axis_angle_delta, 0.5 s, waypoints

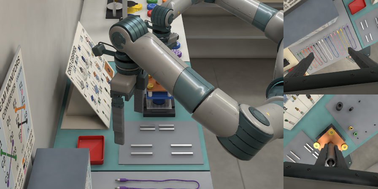R 570 -81 945, 0 0 -100, -49 -87 0, 24. L 452 560 1212, 0 0 -100, 0 -100 0, 128. Base. Camera 105 1450 1979, 27 -77 -58, -94 -34 1

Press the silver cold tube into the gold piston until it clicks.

right position: 0.0 0.0 -1.8; rotation: -0.02 1.00 0.03 0.4; gripper: 1.2
left position: 0.0 0.0 0.0; rotation: 0.76 -0.65 -0.04 0.1
base: 0.0 0.0 0.0
